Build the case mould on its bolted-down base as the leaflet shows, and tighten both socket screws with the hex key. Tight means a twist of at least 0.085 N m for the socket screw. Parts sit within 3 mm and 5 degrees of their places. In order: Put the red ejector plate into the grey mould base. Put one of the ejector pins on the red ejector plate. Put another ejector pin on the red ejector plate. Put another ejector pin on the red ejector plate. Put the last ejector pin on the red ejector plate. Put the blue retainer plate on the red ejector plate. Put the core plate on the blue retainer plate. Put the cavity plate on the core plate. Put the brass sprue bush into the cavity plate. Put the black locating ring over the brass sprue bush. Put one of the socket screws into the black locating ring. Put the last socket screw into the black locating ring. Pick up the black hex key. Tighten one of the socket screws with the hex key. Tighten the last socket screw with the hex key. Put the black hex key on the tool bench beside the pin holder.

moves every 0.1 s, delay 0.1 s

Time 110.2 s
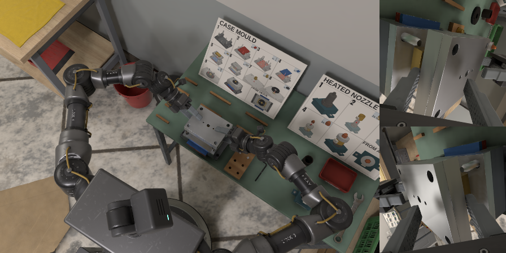C568 R525802362434558547547581466061e604753276 L502802378567558453548419467061e394755399

R495507499 L499506497
R498504500
L502499498
hold
hold
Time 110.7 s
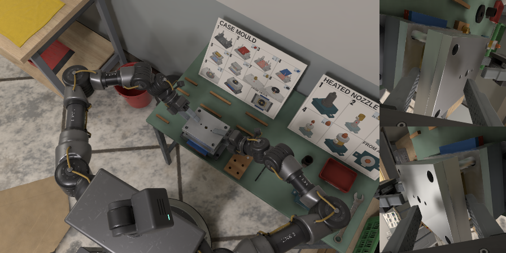C568 R524806361434558547547581466061e604756276 L500806378566558453548419466061e392757398

hold
R499500500 L502498498
R499502500 L502501498
R499505500 L502504498
R499505501 L502504498
R499506501 L502505498
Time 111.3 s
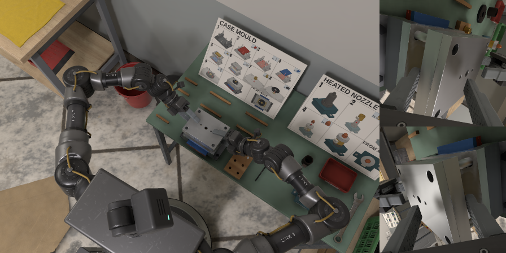C568 R524807361434558547547581466061e603757276 L500807378566558453548419466061e392758398

R499506501 L501506498
R499505500 L500505499
R500503499 L500502500
R501501499 L499500500
R502501498 L498500501
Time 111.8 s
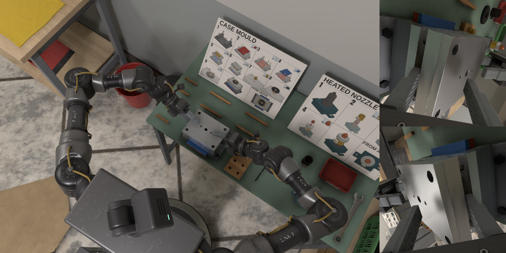C568 R524811361433558547547582466061e603760276 L500811378566558453548419467061e392760398

R503501498 L497501501
R503502497 L497501501
R503500497 L496500502
R503499497 L496499502
hold
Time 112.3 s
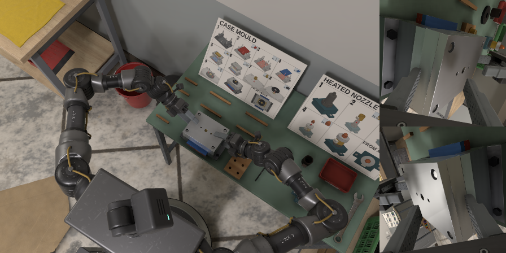C568 R525812360433557548547582467060e604760274 L499812379567557453547418467060e391761398

hold
hold
R500500499
hold
hold
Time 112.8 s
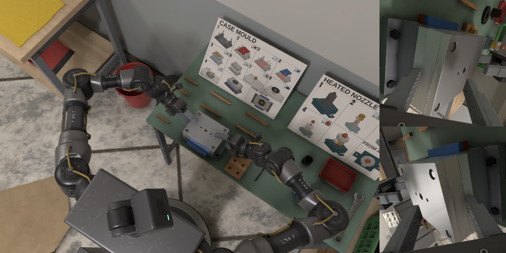C568 R526813360433557547547582467060e604760274 L498812380567558453547418467060e391761398

hold
R504496497 L496496503
R509492494501500499500 L491492506
R518490490503498495500e508483486 L484483510500499500500
R525492488505496489476e508480486 L479475514500497501468
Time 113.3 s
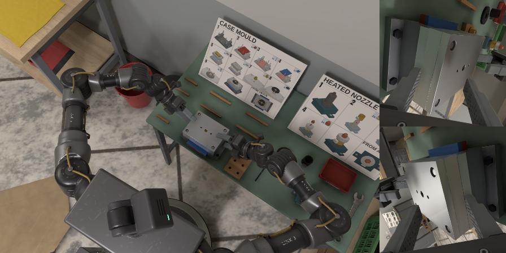C568 R527811359433557548547582467060e605759272 L497811381567558453547418467060e389760397

R526499491509493483500e506482489 L476466517501494503500
R523508495512491478500 L474460517502491505500
R523512498513491476500 L474457517503489505500
R522513498513491475500 L474458517502489505500
R523512499513490475500 L474457517502489505500
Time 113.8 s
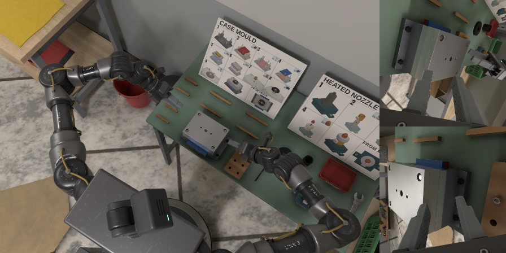C568 R541813355449569552576564489036e608752267 L483791390569563465556422472028e376749395

R523512499513490475500 L475458516502490506500e480470493
R523512499513491475500 L477461515502490505500
R523512498513491475500 L480466513502491504500
R523511498513491476500 L485475510502494503500
R520511500512491477500 L491485506501497502500
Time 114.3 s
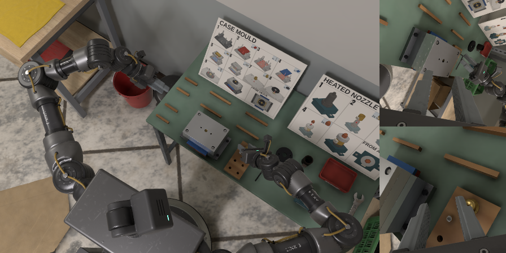C568 R553819354472573562596524516036e609751263 L471772398569569479567428480028e366736391

R515517503509494483500 L496493503
R508523506506496490500e498514501 L499498501500499501500
R503520506503498495500e498512503
R501514504e497510504
R500506502e499504502
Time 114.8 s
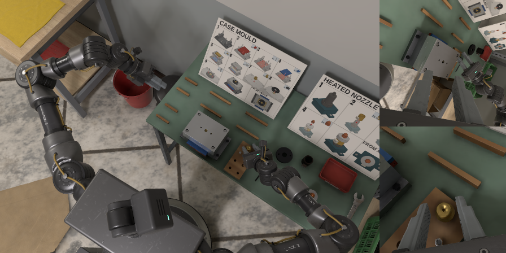C568 R558828356482571568597500526036e608757262 L470769399568571481568429481028e365733391

R499503500
R499500500
hold
hold
R500500500500500500464
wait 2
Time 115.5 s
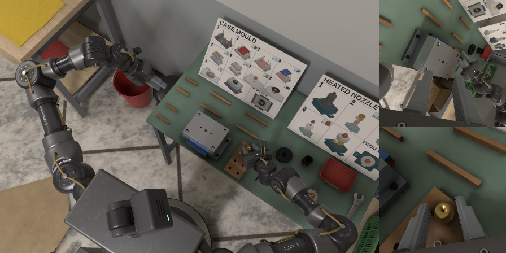C568 R558829356482571568597500525036e608758262 L470769399568571481568429481028e365733391

hold
hold
hold
R500496500
R500491500
R496481501
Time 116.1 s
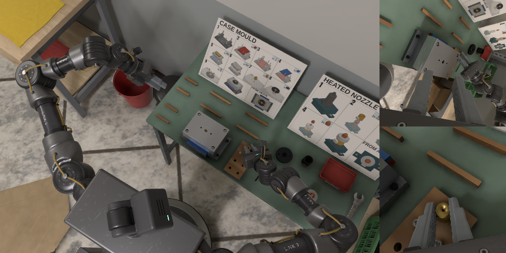C568 R558828356482571568597500525019e608758262 L470769399568571481568429481028e365733391

R489471503
R482462506
R477455508
R471458509
R463464512e486467540
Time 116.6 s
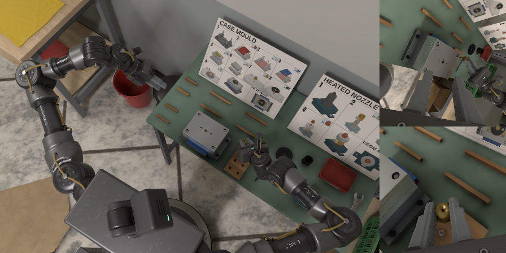C568 R550811359482571569597500525019e608749267 L470769399568571481568429481028e365733391

R455475514
R451487516
R448495516
R448498516
R453500514
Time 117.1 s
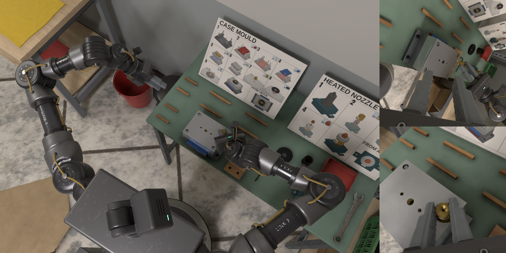C568 R526802367482571568597500525019e596737291 L470769399568571481568429481028e365733391

R461501511e467494537
R474504508e477496523
R487507503e489503510
R496507501
R500505500
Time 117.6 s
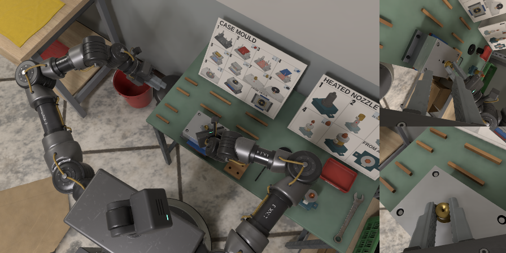C568 R511804371483571568597499525019e582736308 L470769399568571481568429481028e365733391

hold
hold
hold
R500501500
R501504500
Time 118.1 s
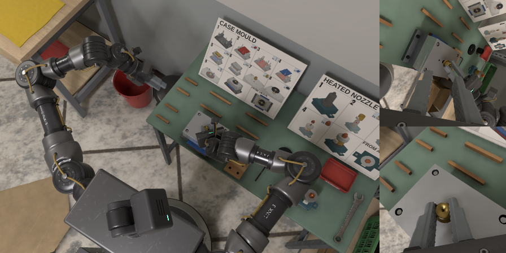C568 R511805371483571568597500525019e582737308 L470769399568571481568429481028e365733391

R501505500
R500504500
R500503499
hold
hold
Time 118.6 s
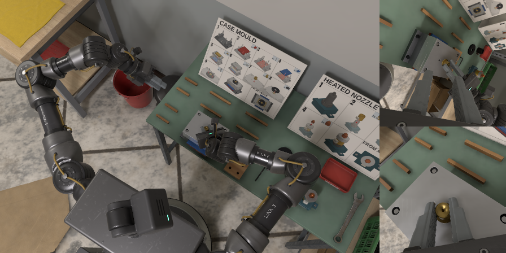C568 R512807371482571568597500525019e582739308 L470769399568571481568429481028e365733391

hold
R500501500
R500503500
R500504500
R500503500500500500516
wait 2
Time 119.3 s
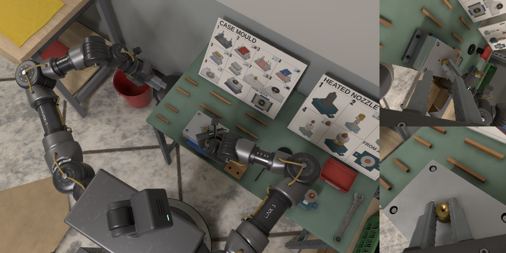C568 R512809371483571568597500525019e583741308 L470769399568571481568429481028e365733391

R500500499
hold
hold
R500499500
R500494498
R503488495500500500540
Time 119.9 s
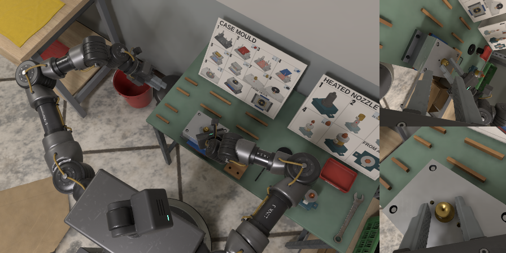C568 R512809371482571568597500525035e583741307 L470769399568571481568429481028e365733391

R515486491499499500540
R529487488498497499540
R543492486497494499540
R551498485496493499527e538498449
R555501485496493499500
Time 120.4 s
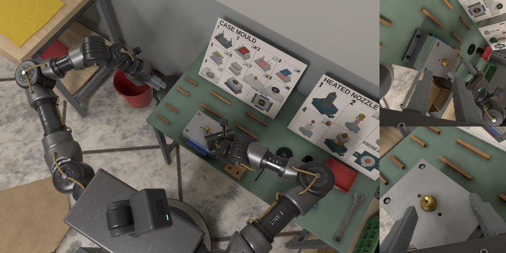C568 R520803367481572566596499528072e592737297 L469769399568571481568429481028e365733391

R555500486497494498500
R554500486497494498500
R555500486497495499500
R556501486497495499500
R556502485497495499500
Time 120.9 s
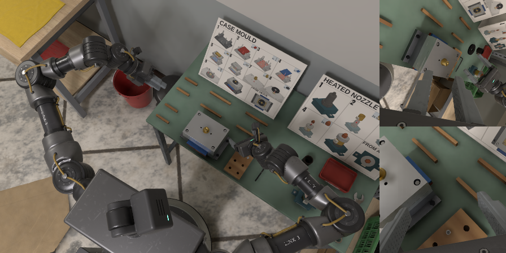C568 R551803359475577559592499540092e606737271 L470769399568571481568429481028e365733391

R555504485497495499500e508496468
R554508486497495498500
R553516487497495498500
R550523487496494498500
R548531487496494498500
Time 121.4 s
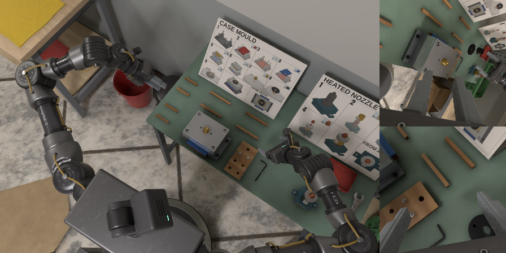C568 R579807351472580552587499549092e610738255 L470769399568571481568429481028e365733391

R543534489497495499500
R533536493498496499500
R521534498498497499500
R508527502
R500518504
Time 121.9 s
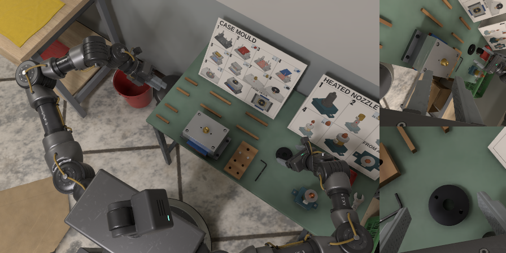C568 R598822347469583546583500556092e610744256 L470769399568571481568430481028e365733391

R498509503500500499500
hold
hold
hold
hold
R499502502
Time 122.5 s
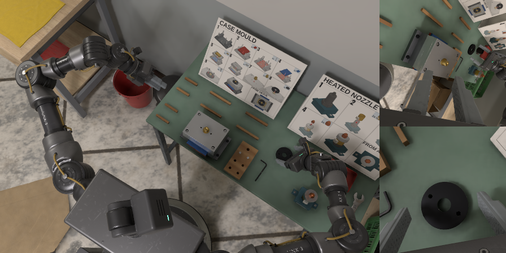C568 R598829348469584545582500557092e610747259 L470769399568571481568429481028e365733391

R498505503
R497510504
R497512504
R497511503
R498508502
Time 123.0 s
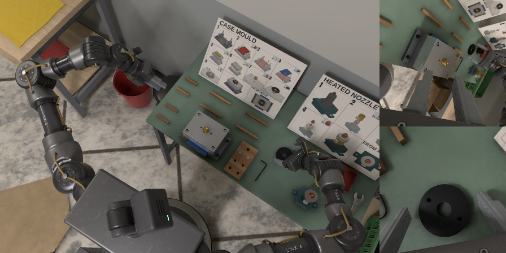C568 R597833349469584545582500557092e609749261 L470769399568571481568429481028e365733391

hold
hold
R500500500
R500500500500500500460
R500500500500500500460
R500500500500500500460
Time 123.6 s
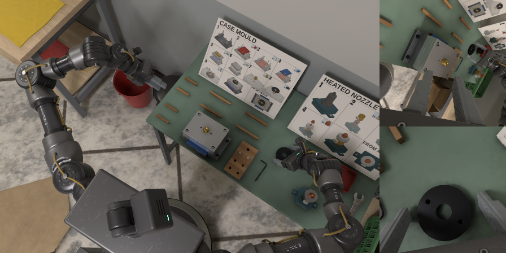C568 R597835350469584545582500557090e609750262 L470769399568571481568429481028e365733391

R500500500500500500460
R500500500500500500460
R500500500500500500490
R499496500500500500490
R499490500500500500490
R493480502501502500500
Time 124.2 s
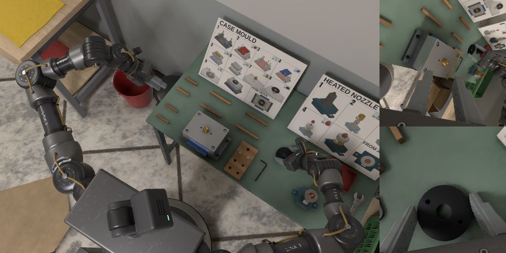C568 R597834350469584544582500557072e609750262 L470769399568571481568429481028e365733391

R484469504501504500500
R474460506500505500500e502478497
R469455508500505500500
R465455509500506500500
R462459509500506500500
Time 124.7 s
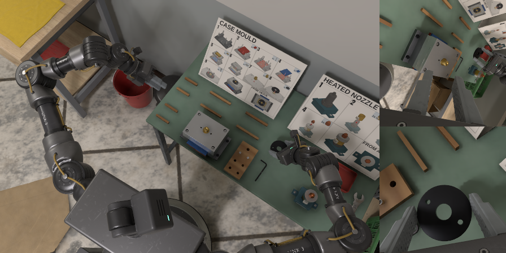C568 R586816353473584547587500550071e610742260 L470769399568571481568429481028e365733391

R458466510500507500500
R453473512500507501500
R449481513500507501500
R447489513500507500500e485488537
R446495513500507500500e482490541
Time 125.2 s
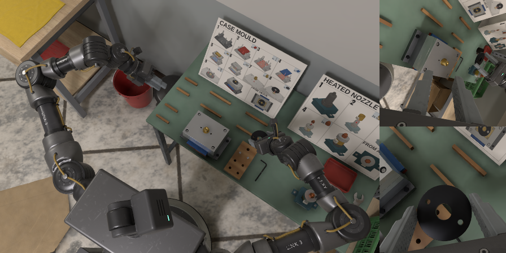C568 R562802359479584550592500538071e607734269 L470769399568571481568429481028e365733391

R445498513500507500500e477492546
R445499513500507500500e473494548
R445499513500507500500e468491549
R446499513500508501500e462490549
R445498513501509500500e455488550
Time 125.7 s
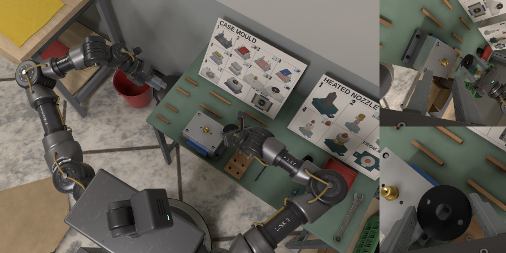C568 R534802366486584552597500526071e594729292 L470769399568571481568430481028e365733391

R450499512501509500500e453491546
R457500510500508500500e456491538
R470503506500506500500
R485506503500503500500
R495507500
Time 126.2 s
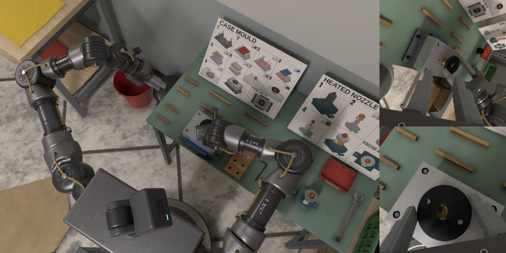C568 R513803371494584554599499513071e573725313 L469769399568571481568429481028e365733391

R500504500
hold
R499499500500501500500
hold
hold
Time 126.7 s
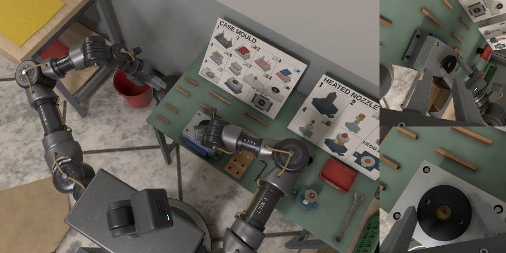C568 R512804372494584554599500512071e571726315 L470769399568571481568429481028e365733391

R501499499
hold
R500501499
R499503499
R499505499
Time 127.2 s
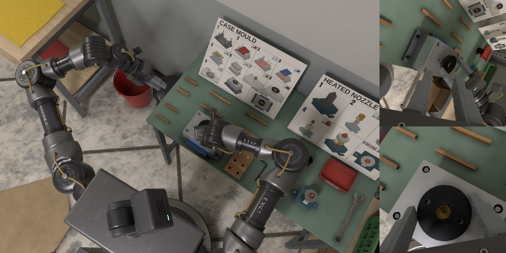C568 R512805371494584554599500511071e571727315 L470769399568571481568429481028e365733391

R499506499
R500507499
R500507499
R500507500
R500506500
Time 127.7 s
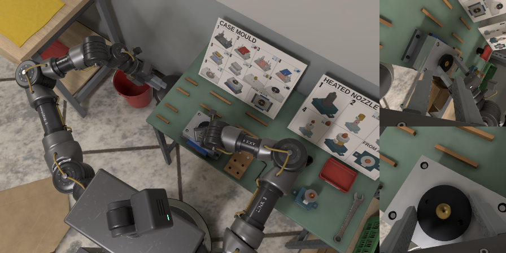C568 R512809371494584554599500511071e571730316 L470769399568571481568429481028e365733391

R500503499
R500501499
hold
hold
R500500500500500500513
hold
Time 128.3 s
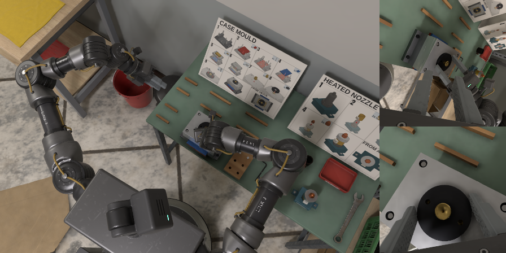C568 R512810371494584554599500511071e571731316 L470769399568571481568429481028e365733391

hold
hold
R501497498
R501492497
R504486494501499500500
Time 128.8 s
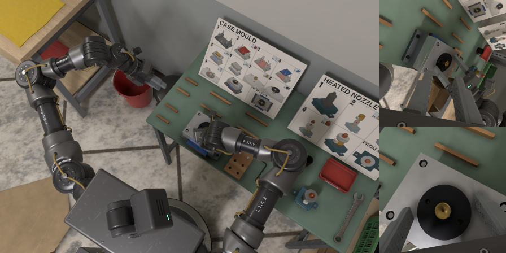C568 R512809371494584554599500511084e571731316 L470769399568571481568429481028e365733391

R511481489501498500500
R523482483502497500460
R535490480504495501460
R543497477505493502460
R547500476505493502460e552514441
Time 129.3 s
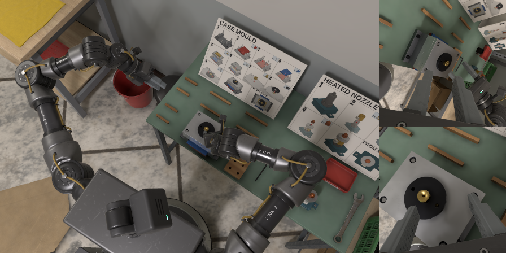C568 R523802364490581557598500517060e582727306 L469769399568571481568429481028e365733391

R546500477504493501469e546516438
R545501477504493501500e541521434
R541510479504493501500e534528435
R534524482504494501500e525533446 L500500500
R522538489503496501500e513537464
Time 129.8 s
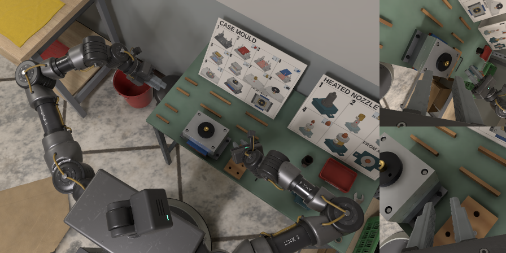C568 R544804353482577561596500528022e605738274 L470769399568571481568429481028e365733391

R510546496502497501500e505540480
R502546501502498500500e500535492
R498538504e497529500
R497527506e496522504
R498517505e497513504
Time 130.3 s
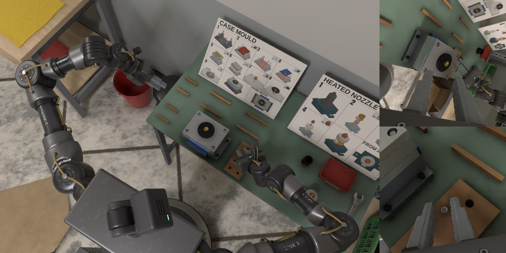C568 R549826351478575563594500533022e608755264 L470769399568571481568429481028e365733391

R499509503
R499504501
hold
hold
R500500500500500500478
hold
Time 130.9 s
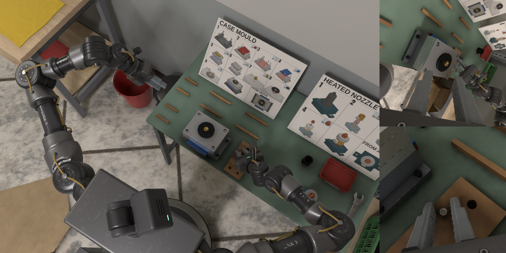C568 R549830352478574563594500533022e607759265 L470769399568571481568429481028e365733391

hold
hold
R499499500
R500494500
R499486500
